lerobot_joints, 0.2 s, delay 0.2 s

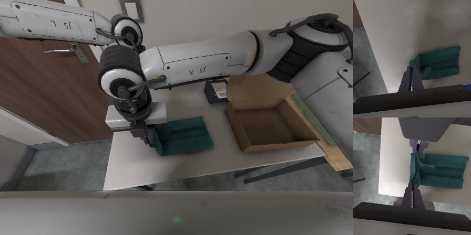R joints 96 -1 -90 104 -87 87 -82, 311 93 127, 5 5 -100, 13 -99 -4, 4. L joints 114 27 -116 99 -64 75 70, 433 110 128, -10 -2 -99, 14 -99 1, 6. Torso joints 332. Base. Head 0 54. Camera 143 0 491, 58 0 -81, 0 -100 0
{"right_j1.pos": 96.1, "right_j2.pos": -1.3, "right_j3.pos": -89.7, "right_j4.pos": 103.7, "right_j5.pos": -87.3, "right_j6.pos": 86.7, "right_j7.pos": -82.5, "right_grip.pos": 3, "left_j1.pos": 114.3, "left_j2.pos": 27.1, "left_j3.pos": -116.4, "left_j4.pos": 98.6, "left_j5.pos": -64.1, "left_j6.pos": 74.6, "left_j7.pos": 69.6, "left_grip.pos": 5, "t1.pos": 332.4, "forward.pos": 0.0, "left.pos": 0.0, "turn_left.pos": 0.0, "pan.pos": 0.1, "tilt.pos": 54.4}

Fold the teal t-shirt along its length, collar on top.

{"right_j1.pos": 93.5, "right_j2.pos": -9.2, "right_j3.pos": -92.4, "right_j4.pos": 95.7, "right_j5.pos": -89.7, "right_j6.pos": 84.5, "right_j7.pos": -82.6, "right_grip.pos": 0, "left_j1.pos": 113.1, "left_j2.pos": 33.7, "left_j3.pos": -119.3, "left_j4.pos": 103.1, "left_j5.pos": -68.2, "left_j6.pos": 72.6, "left_j7.pos": 67.7, "left_grip.pos": 4, "t1.pos": 332.4, "forward.pos": 0.0, "left.pos": 0.0, "turn_left.pos": 0.0, "pan.pos": 0.0, "tilt.pos": 54.3}
